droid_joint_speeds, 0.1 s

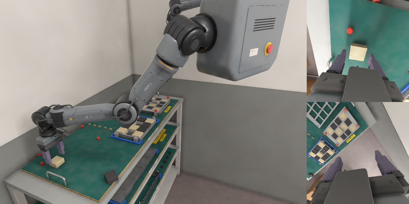R joints 121 22 -123 84 -73 30 149, 560 -173 399, 0 0 -100, 0 -100 0, 94. L joints 23 23 43 56 -2 -88 -16, 421 666 56, 0 0 -100, 50 -87 0, 63. Torso joints 536. Base. Camera -454 726 656, 74 -53 -41, -59 -81 -3

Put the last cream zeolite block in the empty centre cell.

[0.00, 0.00, 0.00, 0.00, 0.00, 0.00, 0.00, 0.00, 0.02, 0.02, -0.01, -0.15, 0.00, 0.12, 0.00, 0.33, 0.000, 0.000, 0.000, 0.00]
